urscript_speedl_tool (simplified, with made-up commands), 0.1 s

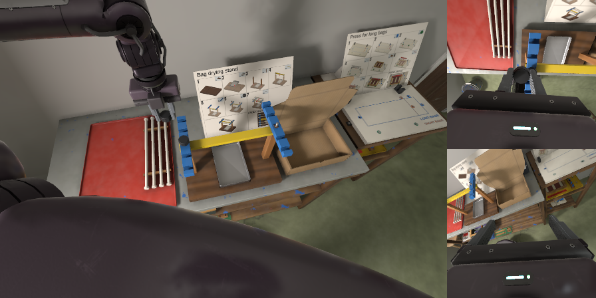R 579 402 33, -21 64 74, 96 26 5, 110. L -165 454 369, -1 100 0, 99 1 16, 32. Base. Head 17 60. Camera 805, 0 87 50, 100 0 0

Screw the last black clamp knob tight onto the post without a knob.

right: speedl(in_tool([-0.003, 0.000, -0.005, 0.00, 0.00, 0.00]), a=5)
right: rq_move(0)
left: speedl(in_tool([-0.027, 0.267, -0.065, 0.03, -0.01, -0.23]), a=5)
left: rq_move(255)
set_base([0.000, 0.000, 0.00])
set_head([0.00, 0.00])
